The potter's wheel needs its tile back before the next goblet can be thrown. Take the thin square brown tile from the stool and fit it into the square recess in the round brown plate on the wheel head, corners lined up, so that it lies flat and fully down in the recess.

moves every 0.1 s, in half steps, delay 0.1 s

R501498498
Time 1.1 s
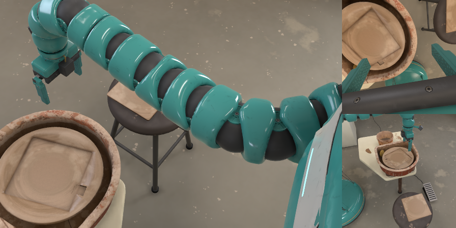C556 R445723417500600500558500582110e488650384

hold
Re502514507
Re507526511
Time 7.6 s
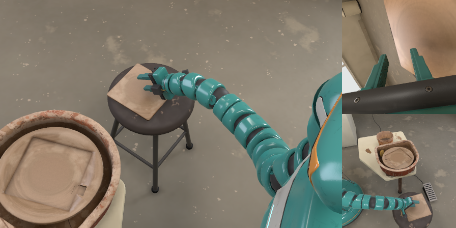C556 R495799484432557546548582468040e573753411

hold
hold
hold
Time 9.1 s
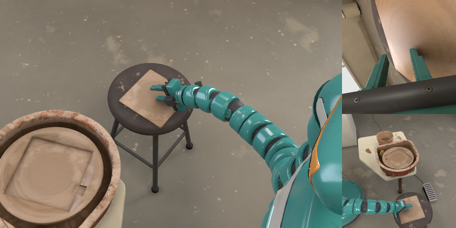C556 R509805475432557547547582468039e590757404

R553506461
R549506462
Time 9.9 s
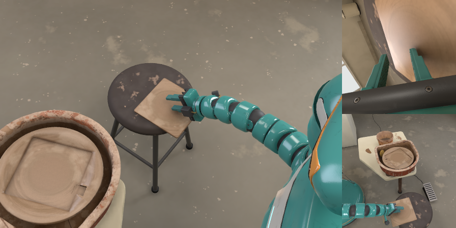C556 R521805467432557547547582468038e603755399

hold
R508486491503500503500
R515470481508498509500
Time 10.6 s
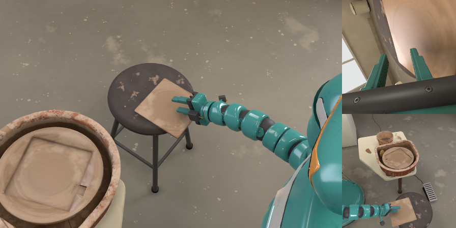C556 R527801460426544551536590475040e614761385

R540496450517500527500e499574388
R544496446518500528500e486570385
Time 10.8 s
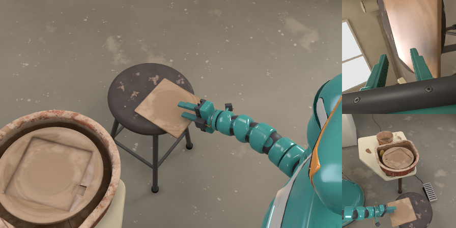C556 R532801455423535553529594481040e614769374

R547494445520500529500e472562392
R541514456520500529500e456556418
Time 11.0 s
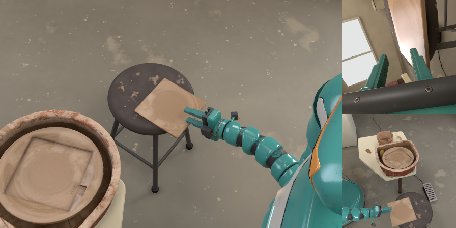C556 R537801449420523556519597487040e612775362

R528536472520498526500e445552457
R507546488515498520500
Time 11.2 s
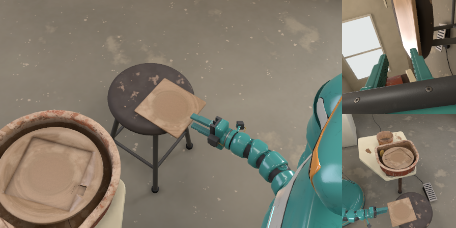C556 R541803445419511557509599494040e606781356

R490546502510498513500
R473530514506498508500
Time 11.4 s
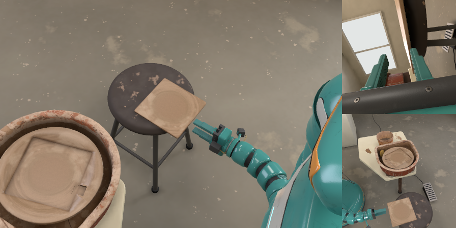C556 R541809444418503558502600499040e601784358

R463512524
R461504522
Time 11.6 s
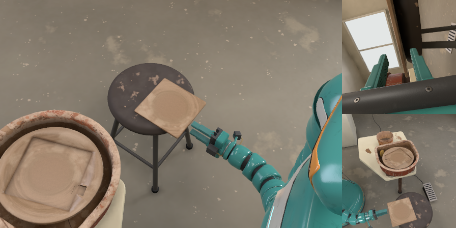C556 R538811447418499557499600501040e597785362

R467498522
R479498514498500499500
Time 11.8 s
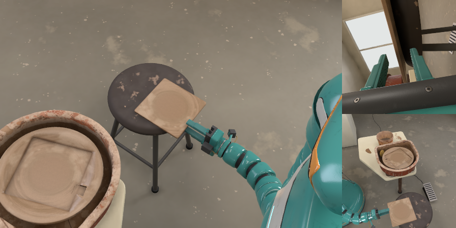C556 R534812449418499557500600501040e595785365

hold
hold
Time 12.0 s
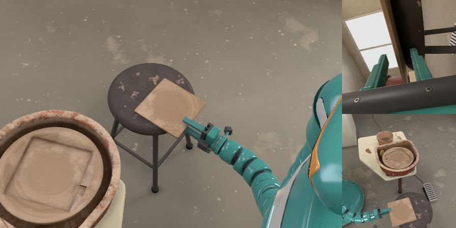C556 R532811450418500557500600500040e594785366

hold
R500498500
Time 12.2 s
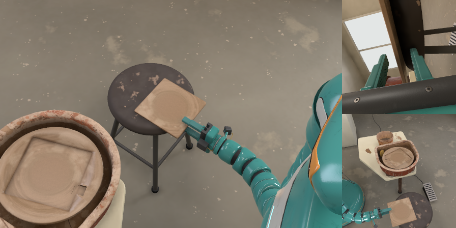C556 R532812450418500557500600500040e594785365

hold
hold
R501498498
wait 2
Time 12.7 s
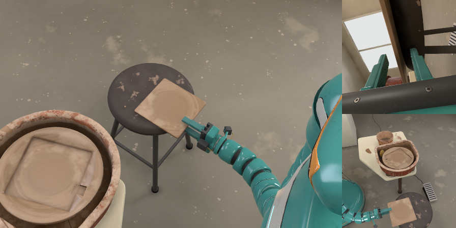C556 R532811450418500557500600500040e594785365

R499498502500500500460
hold
hold
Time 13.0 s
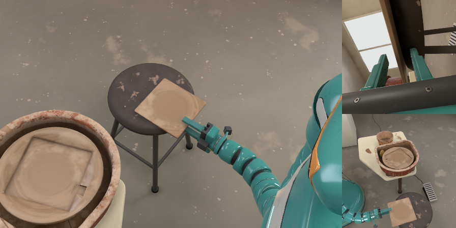C556 R532811451418500557500600500040e594785366

hold
hold
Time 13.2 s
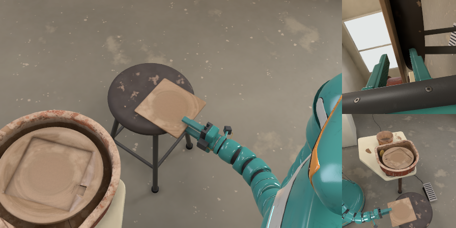C556 R532811451418500557500600500015e594785366

R500496500
R500486500
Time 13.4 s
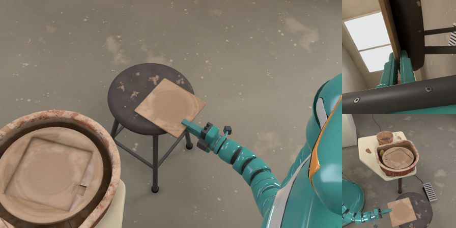C556 R532812451418500557500600500007e594785366

R498472499
R495450496
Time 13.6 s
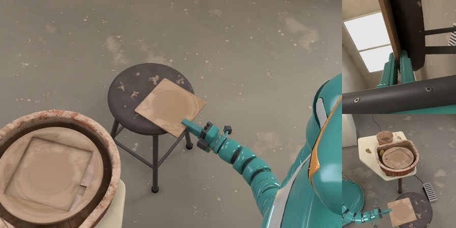C556 R532810451418501557501600499007e595784365

R488432493
R480412489503498503500e518480484
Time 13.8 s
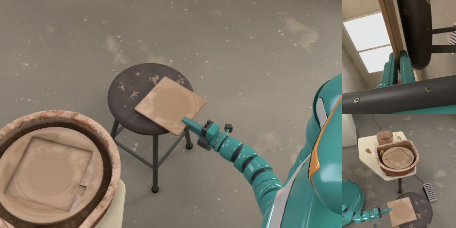C556 R531804451418502557501600499007e596782362

R471404482503496503500e523476488
R459400477502492501500e526472500
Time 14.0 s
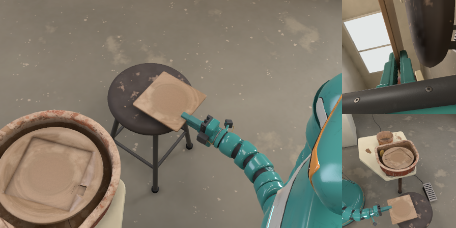C556 R529795449418502557502600499007e600780361

R452404471502488501500e528468513
R444410464500484500500e531462528
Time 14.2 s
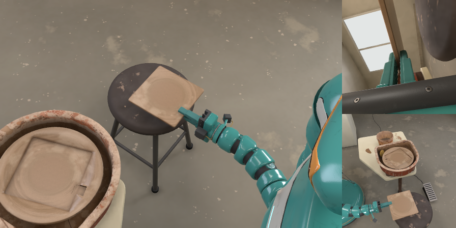C556 R525785447416502554502600499007e603776362

R439416461501482498500e533454545
R435420457501480496500e532444559
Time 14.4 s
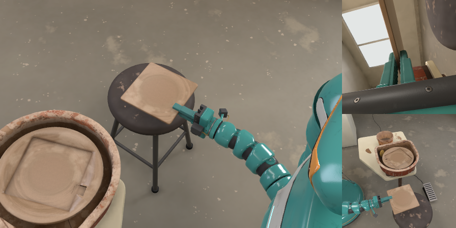C556 R519776443413503550503600498007e608770367

R430428453499480494500e524434569
R428434449499480494500e510432570
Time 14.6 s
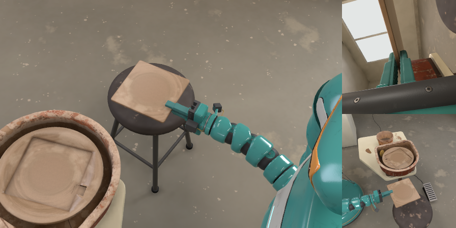C556 R512768438410506543506600498007e611762375

R434446448499480494500e500430567
R447460457501486496500e493438553
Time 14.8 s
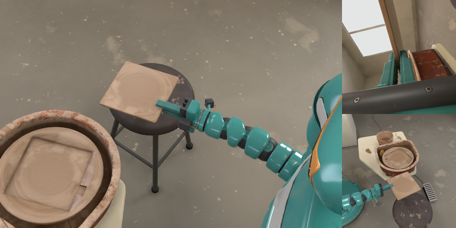C556 R504762433407509537509600498007e612754383

R466474472501492498500e491454536
R476482478500494500500e490482515
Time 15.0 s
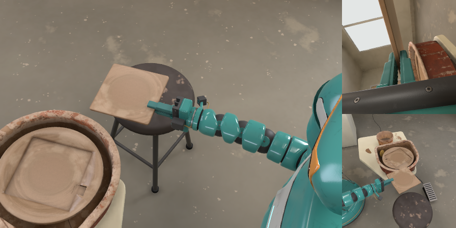C556 R499758429406510532510599499007e611747388

R480486481498494499500e489498504
R481488482e485516493
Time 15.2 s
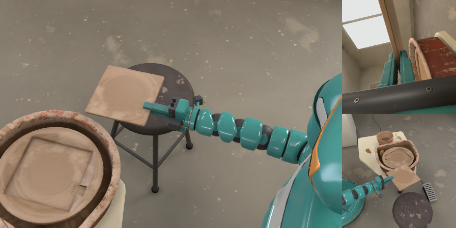C556 R497757427405511530511599499007e610746389

R480484484501498498500
R478480482503496500500
